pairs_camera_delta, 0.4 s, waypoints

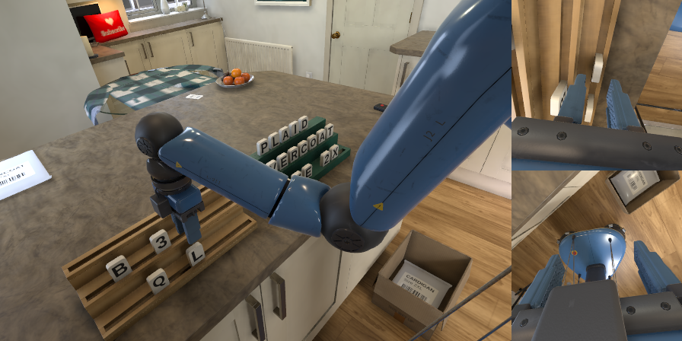R 466 -81 801, 6 79 61, 95 -24 22, 94. L -138 124 597, 7 81 58, 69 38 -61, 30. Base. Camera 549, -8 -81 -57

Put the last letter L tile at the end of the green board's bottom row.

R: position x=+0 y=+0 z=+0 | L: position x=+3 y=+42 z=+29 rotation rx=-0.3 ry=+0.6 rz=-0.8 | base forward=+0 left=+0 turn_left=+0.0
